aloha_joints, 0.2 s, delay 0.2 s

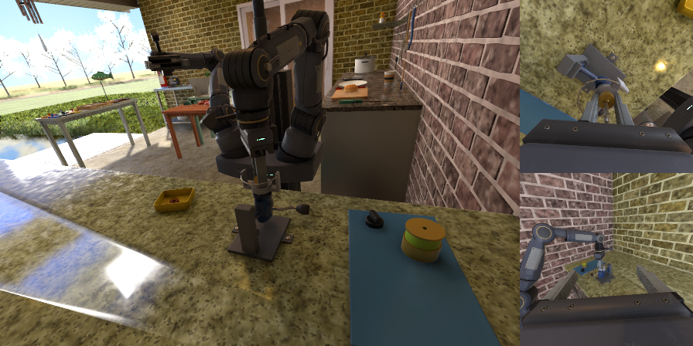R joints -6 -40 -20 118 49 67 96, 283 -216 391, 62 78 -9, 79 -62 4, 110. L joints -15 34 -11 70 -14 79 -45, 549 206 141, 0 0 -100, -80 -60 0, 29. Torso joints 576. Base. Camera 968 417 385, -80 -40 -45, -40 91 -11
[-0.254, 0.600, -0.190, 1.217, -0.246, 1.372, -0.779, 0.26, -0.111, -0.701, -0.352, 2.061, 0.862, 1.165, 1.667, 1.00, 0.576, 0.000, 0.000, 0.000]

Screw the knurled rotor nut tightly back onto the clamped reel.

[-0.132, 0.596, 0.016, 1.213, -0.359, 1.398, -1.686, 0.00, -0.111, -0.701, -0.352, 2.061, 0.862, 1.165, 1.667, 1.00, 0.576, 0.000, 0.000, 0.000]
